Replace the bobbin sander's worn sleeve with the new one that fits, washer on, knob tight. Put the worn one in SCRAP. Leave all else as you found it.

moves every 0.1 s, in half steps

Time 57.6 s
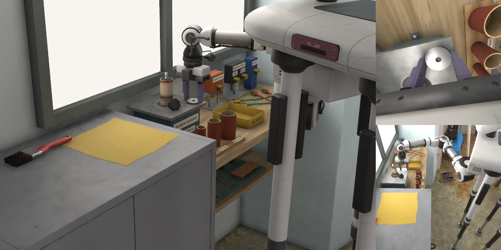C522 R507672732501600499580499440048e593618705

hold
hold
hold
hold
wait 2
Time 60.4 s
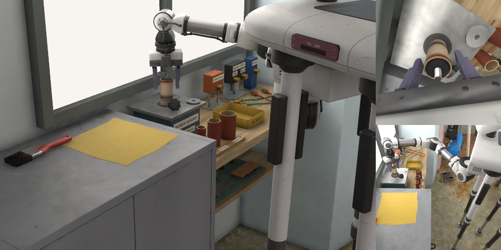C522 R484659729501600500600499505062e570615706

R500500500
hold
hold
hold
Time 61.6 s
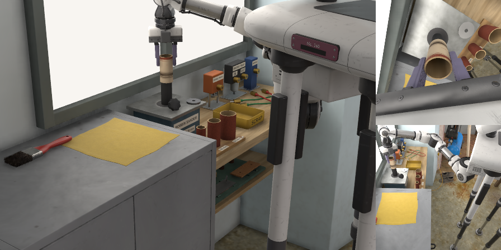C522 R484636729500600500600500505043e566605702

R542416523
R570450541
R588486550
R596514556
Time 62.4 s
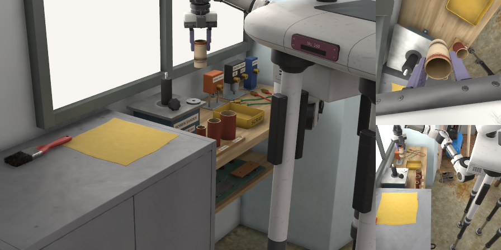C522 R516631748500600500600500505043e587604701

R593540552
R592540554
R591542554
R588552550
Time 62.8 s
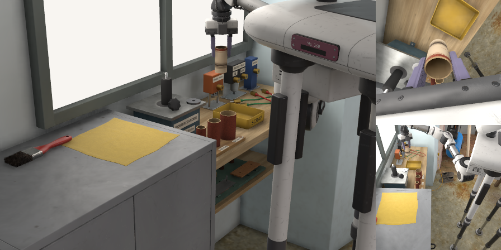C522 R534640759500600500600500505043e598609701

R581564545
R565580537
R547594527
R528604516
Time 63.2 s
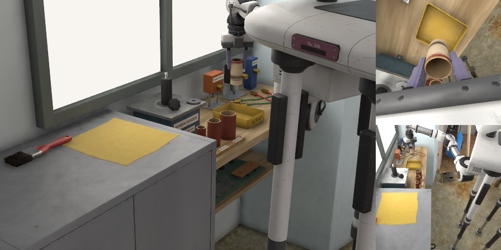C522 R548655766501600500600499505043e607617701

R512604507
R502594501
R500574500
R500542500
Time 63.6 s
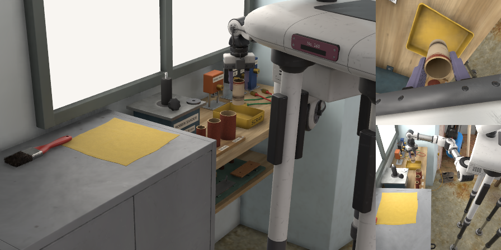C522 R550674767501600500600499505043e610627701

R500516500
hold
hold
R500522500
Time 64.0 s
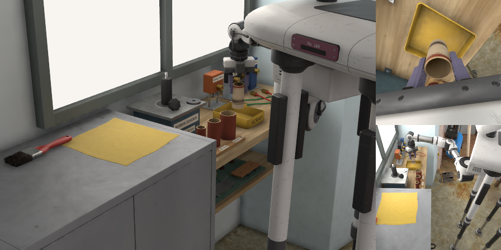C522 R550676767501600501600499505043e611628701

R500544500
R501558498
R500552500
R500542500
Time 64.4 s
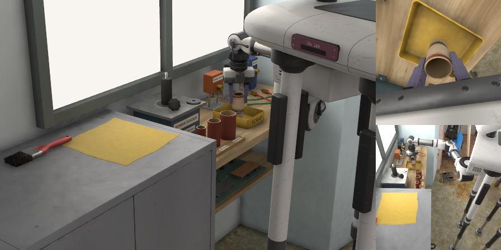C522 R550687767501600500600499504043e611633701

R500530500
R500514500500498500500
R500504500
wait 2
R500504500498500499516
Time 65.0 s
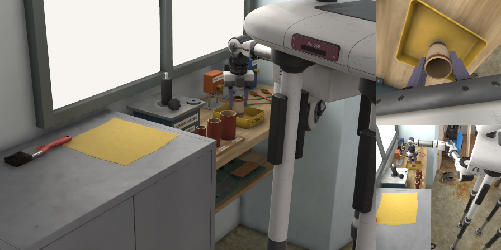C522 R550689767500600501600500505043e612634701

hold
hold
R501504498500500500500
R500502500
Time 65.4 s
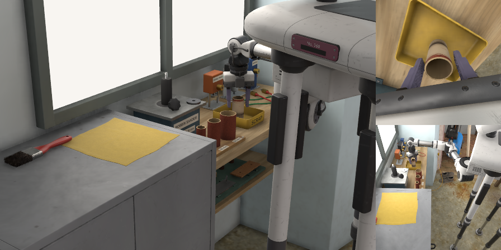C522 R550690767501600500600499505059e611635701

R500498500
hold
hold
hold
R500464500
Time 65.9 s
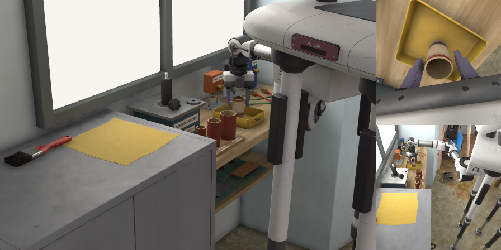C522 R550690767500600500600500505059e611635701

R500428500
R500398500
R499396497
R492400482
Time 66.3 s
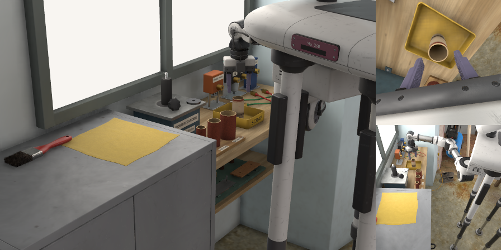C522 R550675767500600500600500505059e610626701

R484414459
R471444432
R462476412
R458498399
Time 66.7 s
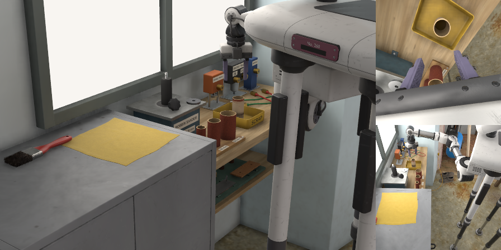C522 R544660755501600500600499505059e613619699

R459502397
R457500399
R455500398
R455500398
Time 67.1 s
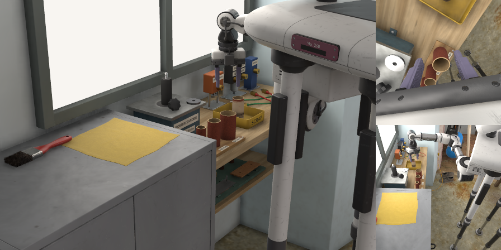C522 R536660734501600500600499505059e616618697

R455500396
R457502399
R458506401
R462522412
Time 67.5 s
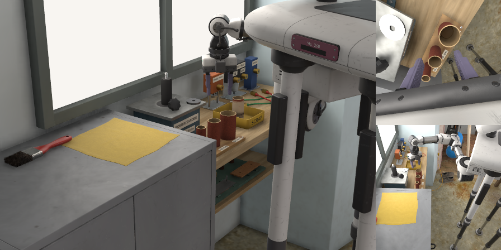C522 R527661714501600500600499505059e615616697

R469542427
R481556456
R492554482499500502500
R499536497
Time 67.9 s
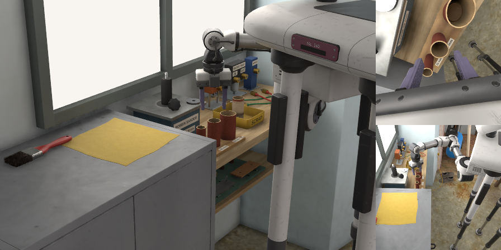C522 R523670704501600500600499505059e613619699

R500514500
hold
hold
hold
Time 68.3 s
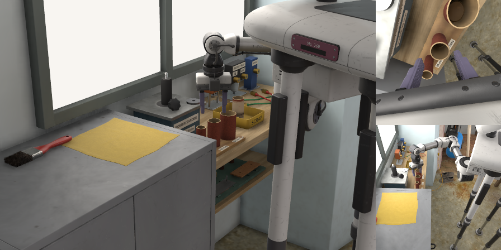C522 R523672703500600500600500505059e613620699

R504522500
R507544499
R504560500
R500560500
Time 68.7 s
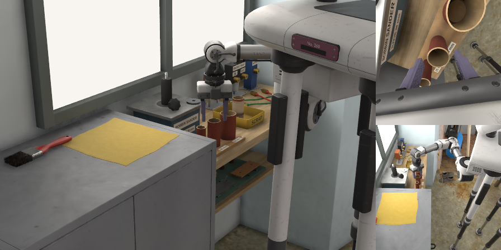C522 R524679703500600500600500505059e614624699

R500552500
R500538500
R500522500
hold
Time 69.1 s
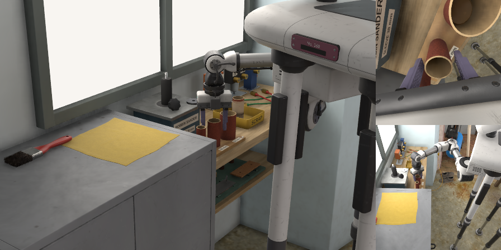C522 R524688703500600500600500505059e614628699

hold
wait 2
R501500503500500500481
hold
R502500501
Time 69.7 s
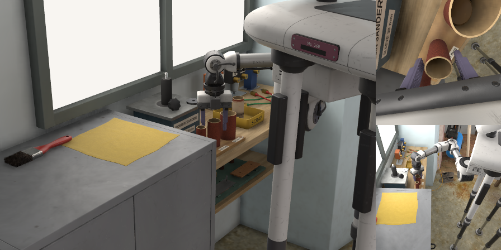C522 R524688704500600500600500505059e614628699

hold
hold
hold
R500494500
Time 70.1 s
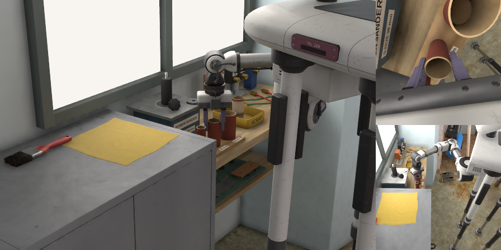C522 R524688704500600500600500505043e615628699

R500468500
R500438500
R500410500
R499394502
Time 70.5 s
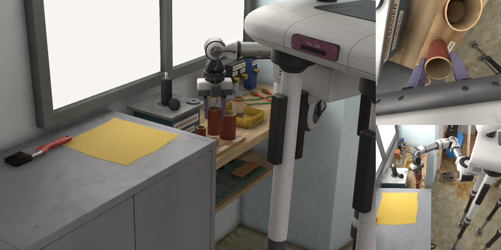C522 R524674704500600500600500505043e614622699

R499386502
R497386501
R488388508
R474394517
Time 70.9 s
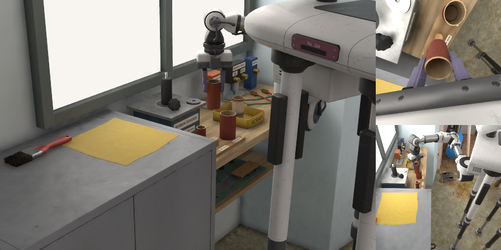C522 R523654704500600500600500505043e612612697

R453406531
R436418541
R424428549
R419436552
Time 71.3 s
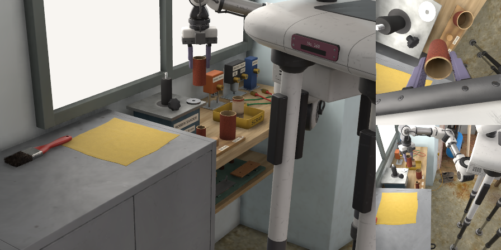C522 R510634713500600499600500505043e597603699

R416446555
R412458558
R410476557503502499500
R416492555
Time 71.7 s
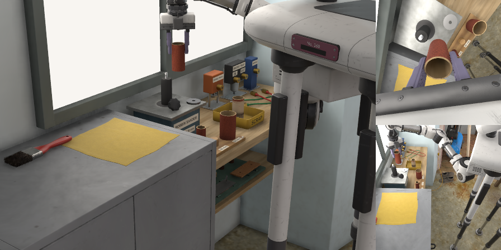C522 R492627724501600499600499505043e576599700

R434510542
R456522530
R479520515
R493510508
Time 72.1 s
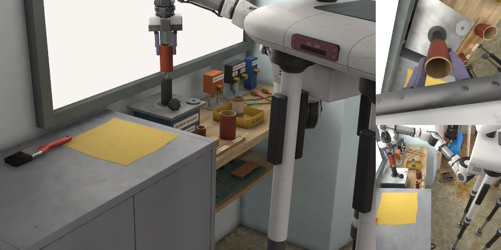C522 R484629729501600500600499505043e564601700

hold
hold
hold
R500512500
R498524499
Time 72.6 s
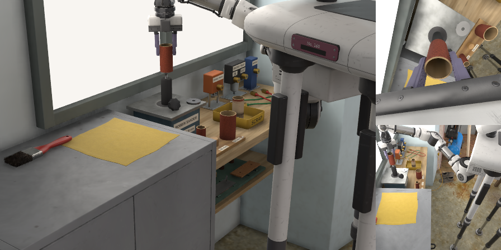C522 R484630729501600500600499505043e564601700

R498530499
R498528499
R498528499
R500530500
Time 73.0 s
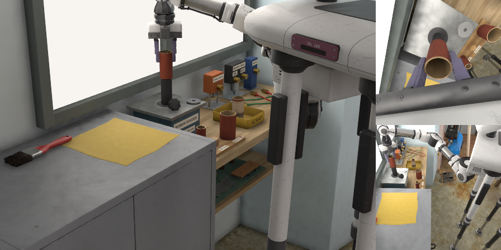C522 R484636729501600500600499505043e565604701

R500538500
R502546501
R502556501
R502564501
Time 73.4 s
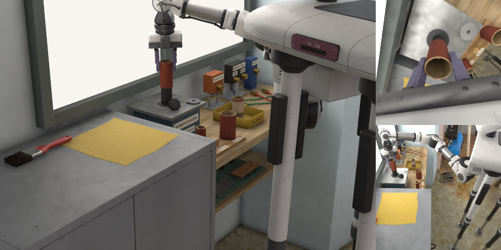C522 R484644729501600500600499505043e568608703

R500564500500498500500
R503558499
R503544499
R502532501
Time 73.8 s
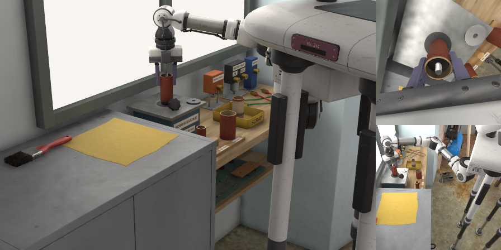C522 R484656729500600500600500505043e570614705

R502516501
hold
hold
R500500500
R500504500
